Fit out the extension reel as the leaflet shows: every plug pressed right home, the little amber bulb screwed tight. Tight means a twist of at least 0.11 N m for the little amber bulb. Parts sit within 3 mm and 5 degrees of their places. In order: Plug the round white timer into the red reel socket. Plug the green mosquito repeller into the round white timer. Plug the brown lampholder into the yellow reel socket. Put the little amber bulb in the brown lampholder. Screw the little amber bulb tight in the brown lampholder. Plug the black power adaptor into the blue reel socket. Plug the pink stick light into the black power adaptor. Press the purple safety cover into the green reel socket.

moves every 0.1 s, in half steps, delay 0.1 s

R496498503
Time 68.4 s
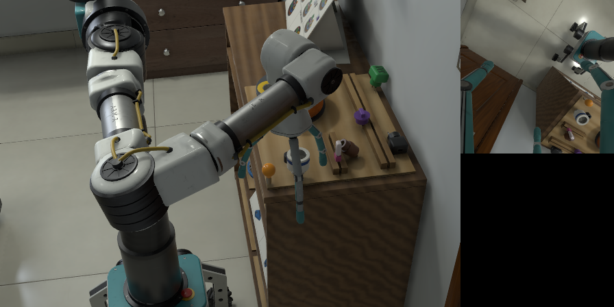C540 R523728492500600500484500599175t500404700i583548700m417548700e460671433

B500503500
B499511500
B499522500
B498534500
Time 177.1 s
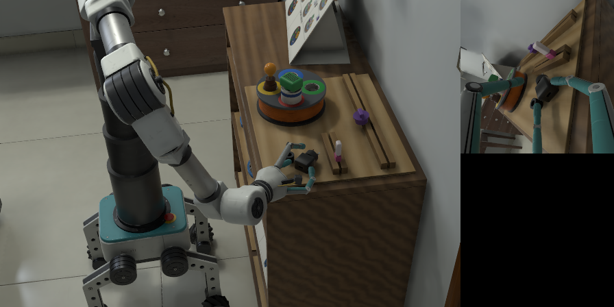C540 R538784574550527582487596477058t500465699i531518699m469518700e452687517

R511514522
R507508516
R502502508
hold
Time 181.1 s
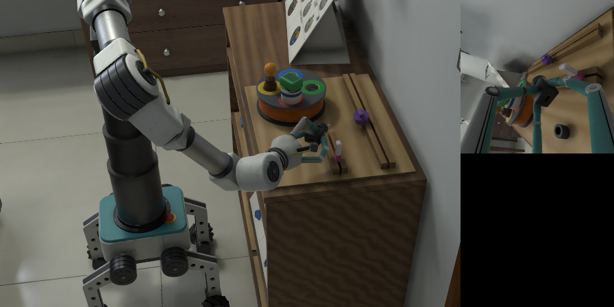C540 R549765586550528582486596476028t500495697i526515699m477513699e447681515

R535436589486498517500
R524448580479498525500i469484489
R517456572474498529500
R515462568473498531500
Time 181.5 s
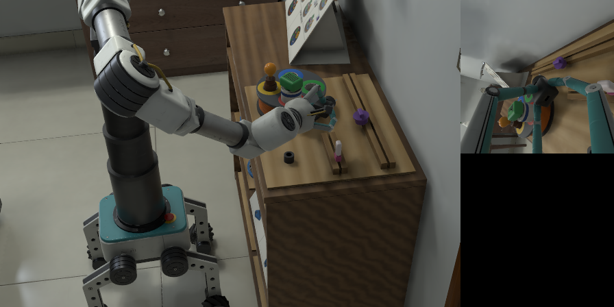C540 R554756600544542579474590466028t500496697i526515699m477513699e449679515

R512466569472498533500
R509470569470500533500i469485489m530486489
R505474572469500535500e576480524
R505478572466502536500
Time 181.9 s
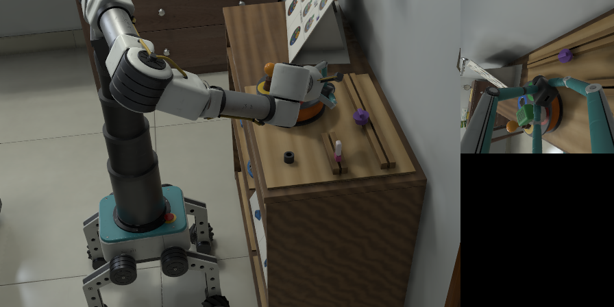C540 R555753612533562571459577451028t500496697i526515699m477513699e458678518

R503480575466502536500
R501484576464502535500
R497486579464502535500
R494486579463504532500t500516494m530487489e611446576
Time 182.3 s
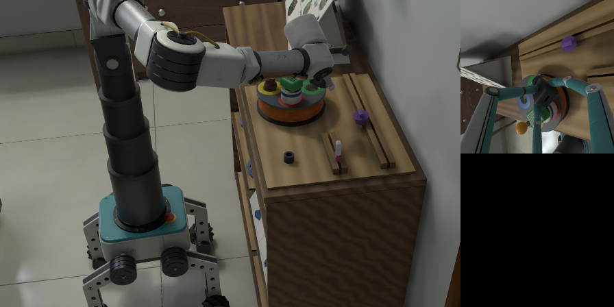C540 R555751624519581556444556438028t500496697i526515699m477513699e476671527

R492490580463504532500e609440587
R490492579463504529500
R487496580463504529500
R484498581463506529500
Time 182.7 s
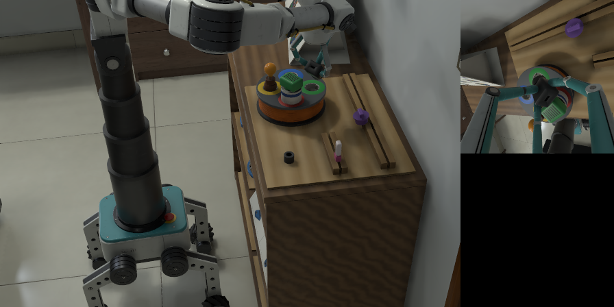C540 R553751637504593537435530431028t500496697i526515699m477514699e495661544

R483502580461506529500
R481506579462506527500
R479508578462504527500t500515494i468485489m531487489
R476514576462504527500
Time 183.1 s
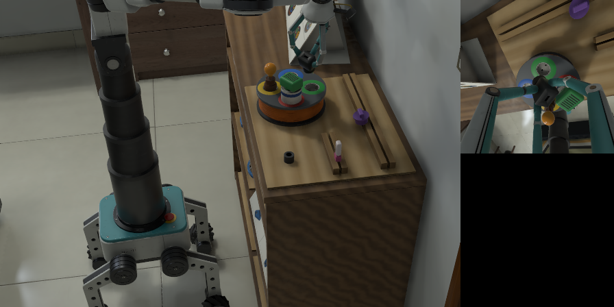C540 R549753648488598515429502429028t500496697i526515699m477514699e510656567

R474520575460504526500
R471526571459506523500
R471534564467504518500e532520631
R470540557480502512500i467486489e520528594
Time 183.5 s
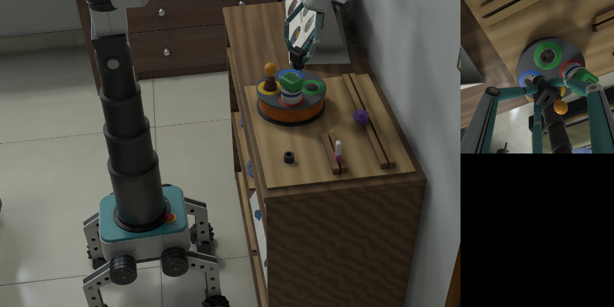C540 R544757659473596493429476434028t500496697i526515699m477514699e519657593

R477536537e511522554
R485520519
hold
hold
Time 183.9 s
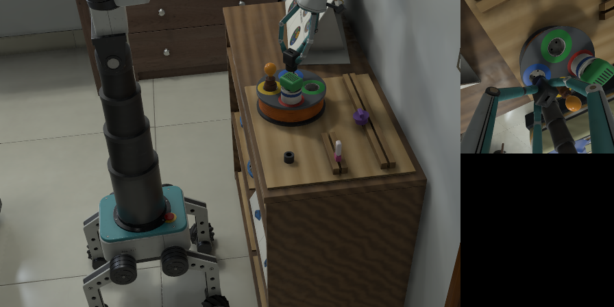C540 R541762664471595489430471435028t500496697i526515699m477514699e520659600

hold
hold
R496498503498502499500
R498502503496502500500
R497508505495502502500t501514495i467487489m532488489
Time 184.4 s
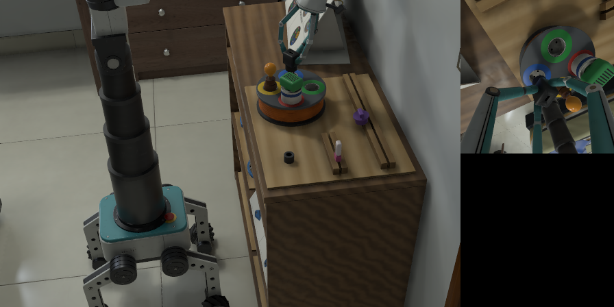C540 R541762664471595489429471435028t500496697i526515699m477514699e520659600

R497510505495502502500
R497512505496502500500
R496510503
R496510503498500499500
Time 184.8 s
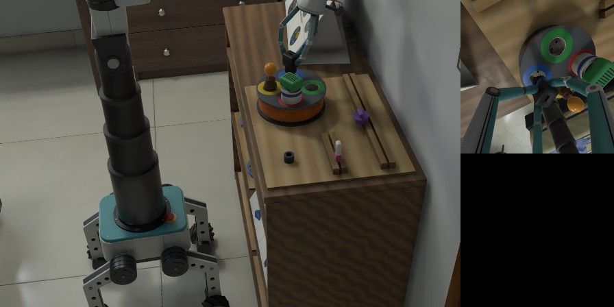C540 R541764664470595487429469437028t500496698i526516699m477514699e520661603

R497510501
R499510502
R499510502
R496512503
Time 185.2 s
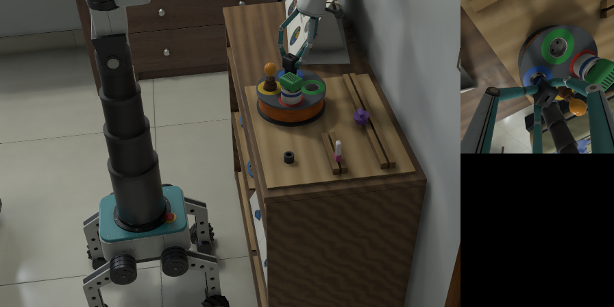C540 R541766664471595486429469437028t500496698i526516699m477514699e520662603

R496512503
R496512503
R497510501
R497508501t501513495i467488489
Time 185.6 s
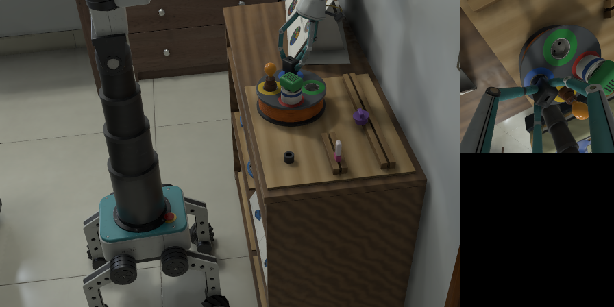C540 R541769664471595486429469437028t500496698i526516699m477514699e521664604

R497506501
hold
hold
hold
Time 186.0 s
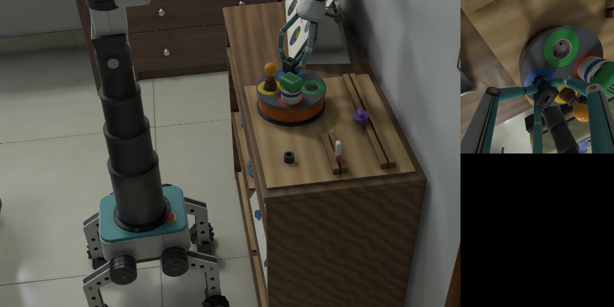C540 R541770664471595486429469437028t500496698i526516699m477514699e521664604

hold
hold
R496504500
R496508500
R496512500t501512496m531488489
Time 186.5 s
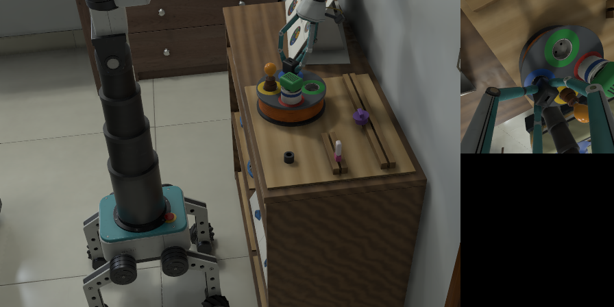C540 R541770664471595486429469437028t500496698i526516699m477514699e521664604

R497514501
R497514501
R497516501
R497520498
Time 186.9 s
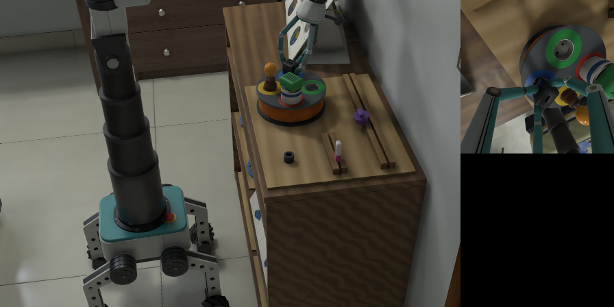C540 R541772664471595486429469437028t500497698i526516699m477515699e521665604

R497522498
R497524498
R497522498
R495526497t501510496m532487489
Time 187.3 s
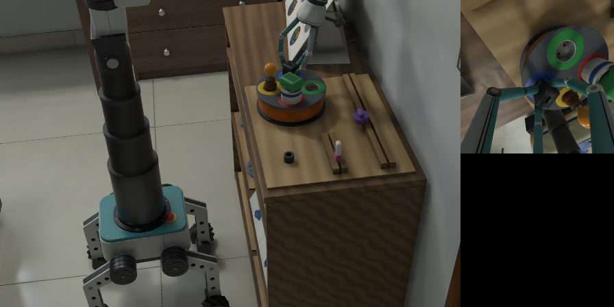C540 R541773664471595486429469437028t500498697i526518699m477516699e521667605

R499498502t500515493i472481491m528481490
hold
hold
hold
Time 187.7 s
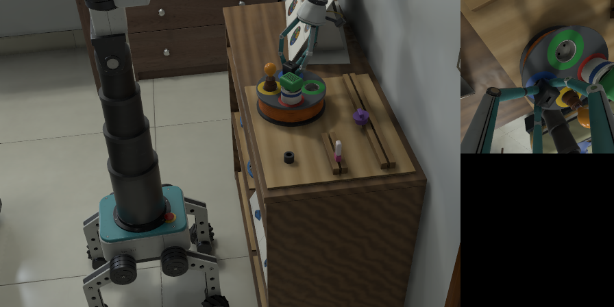C540 R541773664470594486429468437027t500498697i526516699m477514699e521667605

Rt500515493i471483491m528484490
hold
Rt500514494i474486492m525486491
Rt500506498i488493497m512494497
Rt500499500i500499500m500499500
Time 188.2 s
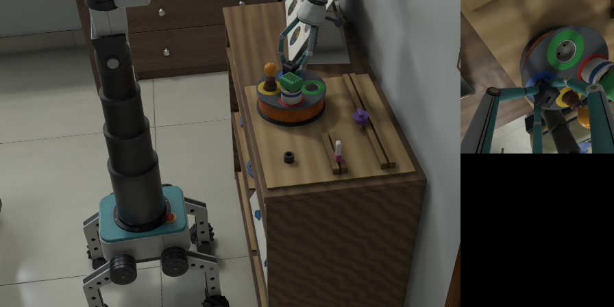C540 R541773664471595486429469437027t500498697i526516699m477514699e521667605

Rt500499500i501500500m499500500
Rt500498500i501500500m499500500
Rt500498500i501501500m499501500
Rt500496500i503502500m497502500
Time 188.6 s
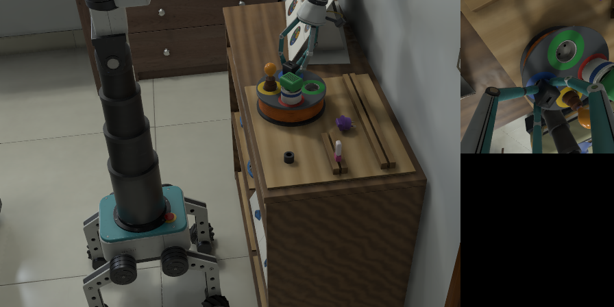C540 R542773665471595486429469437032t500496697i528517699m475515700e521667605

Rt500483501i508505500m491505499
Rt500472502i512507500m488507500
Rt500473502i512506500m489506500
Ri506503500m495503500
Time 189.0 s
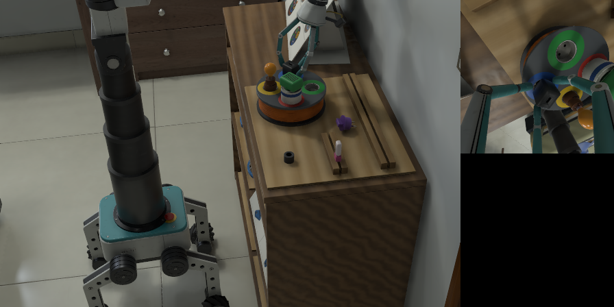C540 R541773664471595486429469437063t500472699i538523699m464521699e521667605

Rt500492501i501500500m499500500
Ri498499500m502498500
Ri497498500m504498500
Ri496498500m504498500
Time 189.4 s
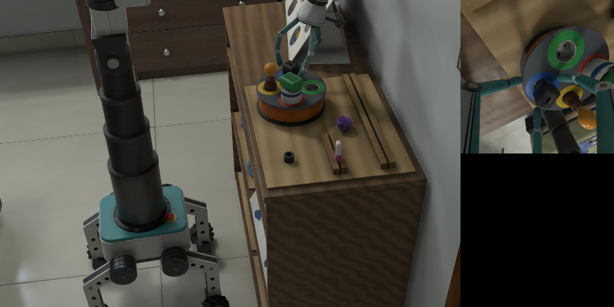C540 R542773664471595486429469437073t500462700i541524699m462521699e521667605

Ri496498500m503498500
Ri496498500m502499500
Ri496497500
Ri496498500
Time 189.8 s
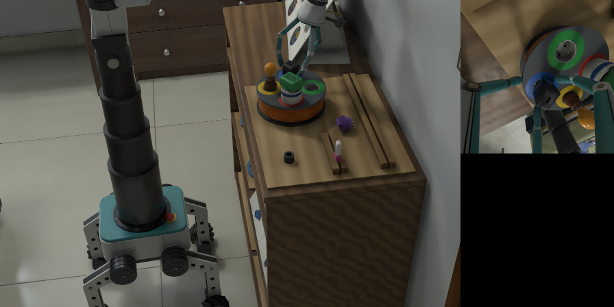C540 R541773664471595486429469437067t500462700i536521699m466520699e521667605

hold
hold
R504468505
R511436501500498500500
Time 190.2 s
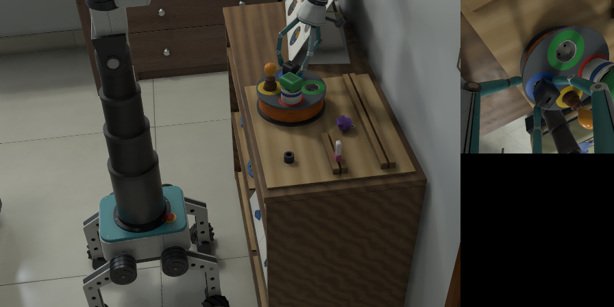C540 R542772665471595486429469437065t500462700i533520699m466520699e521666605

R519412479505488498500
R522410446509476496500t500503500i498499500m502499500
R525422411513468493500t500509500i493496500m507496500
R523440389514464492500t500512500i490494500m510494500
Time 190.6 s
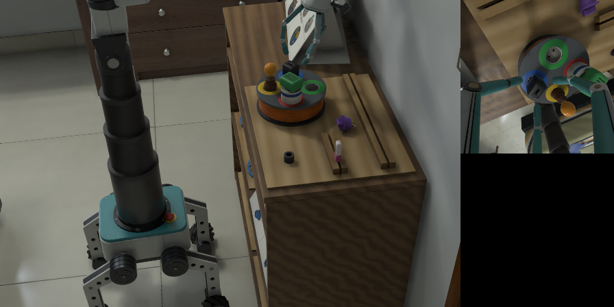C540 R546758657474596488436473428059t500465700i531518699m469518699e519657595

R523458378516464493500t500511500i490494500m510494500e469472384
R522472372513464493500t500506500i496497500m504497500e462478384
R521482369511464492500t500501500
R520490371511462492500t500506498i493496498m507496498
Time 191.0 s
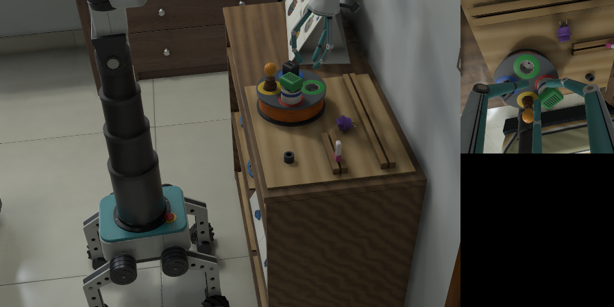C540 R551752635481598491452483414038t500476700i522513699m477513699e513653574

R520498371509462492500t500501500i498499500m502499500
R523504370509462492500t500499500
R520510371508462491500e445512407
R520518371508464491500
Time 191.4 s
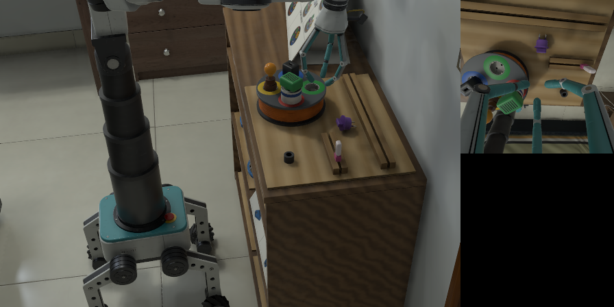C540 R556753612488599494472491404035t500476699i520512699m479512699e504654556

R519526373508462491500
R520534376508462491500e442550419
R517544384506464490500e449552432
R516554394506466490500
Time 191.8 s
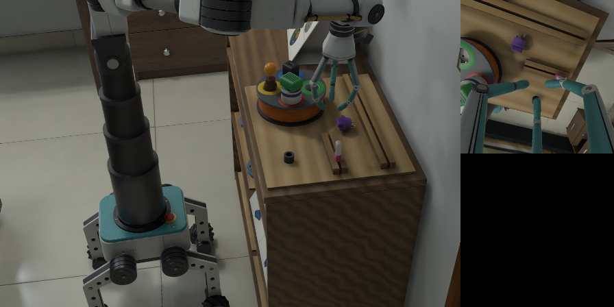C540 R560759591495600498494497400035t500476699i520512699m479512699e494661543

R511558419503470490500
R508556445502476492500
R502540471501484494500
hold
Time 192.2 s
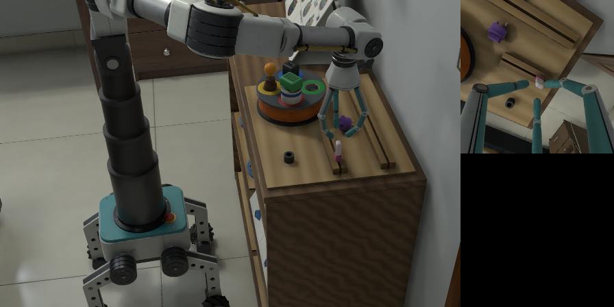C540 R562769579499600499510499400035t500476699i520512699m479512699e489666537

hold
hold
hold
R496514503
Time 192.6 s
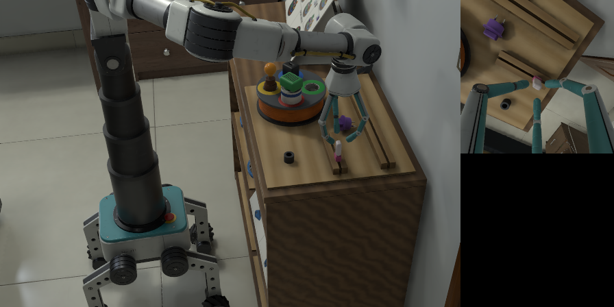C540 R562770579500600499511499401035t500476699i520512699m479512699e489666537

R495530502500498500500
R495538502
R497534501
R497530501
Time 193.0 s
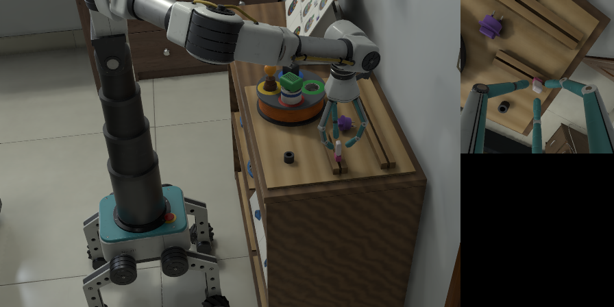C540 R562777578500600500511500401035t500476699i520512699m479512699e490669538

R497526501
R496516503
hold
hold
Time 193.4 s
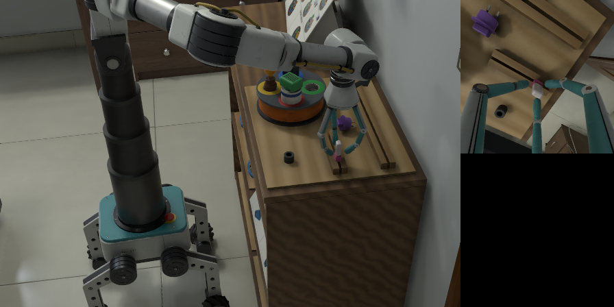C540 R562780578500600500512500401035t500476699i520512699m479512699e491670538

R497498501t500502500i498499500m502499500
Rt500504500i496498500m504498500
Rt500504500m504498500
Rt500504500i496498500m504498500
Rt500504500i496498500m504498500
